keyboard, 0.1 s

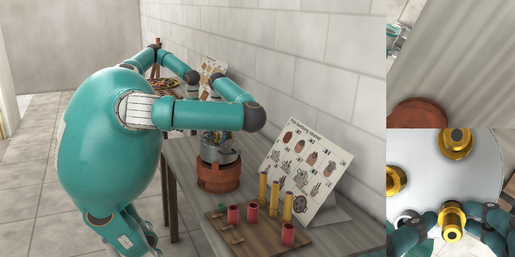R 88 537 1246, 0 100 0, 79 0 -62, 28, tips 0 -23 145, 12 23 146, -12 22 146. L -10 578 1503, 0 100 2, 67 -1 74, 126, tips 0 95 132, 12 -93 134, -12 -93 134. Base. Camera 769, -1 37 93, 100 2 0

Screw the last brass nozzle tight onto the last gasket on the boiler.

R> s1 q13 z4
